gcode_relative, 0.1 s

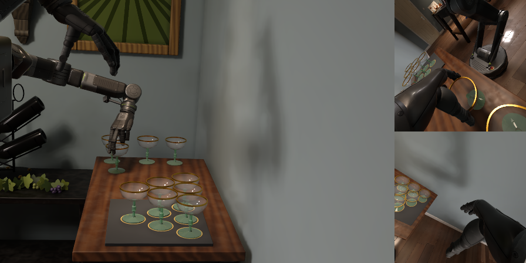R 372 -290 502, 0 0 -100, 100 0 0, 96, tips 15 -12 123, 21 106 124, 4 106 125, -13 107 122, -28 104 102. L 361 483 100, 0 0 -100, 26 97 0, 96, tips 15 12 123, 24 -106 124, 6 -106 125, -10 -40 66, -21 -39 60. Camera 559 -1388 641, 6 97 -24, 100 -4 6

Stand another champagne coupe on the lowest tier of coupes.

T2 G91 G1 X0.0 Y0.0 Z0.0 A0.0 B0.0 C0.0 S84.9
T2 M100 (thumb) 0.0 -6.0 0.0
T2 M100 (index) 0.0 6.0 0.0
T2 M100 (middle) 0.0 6.0 0.0
